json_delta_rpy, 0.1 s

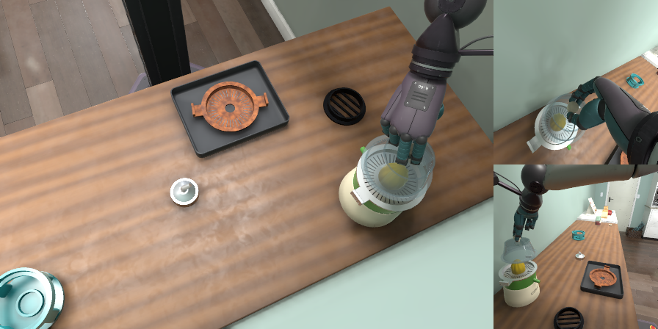R 755 239 277, 26 17 -95, 56 -83 0, 19, tips 15 28 124, 24 61 126, 7 62 125, -10 43 56, -22 42 51. Camera 864 -156 847, -32 20 -92, 42 91 5

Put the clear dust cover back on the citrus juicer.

{"arm": {"position": {"x": 0.1, "y": 0.7, "z": -7.0}, "grip": 0.04}}
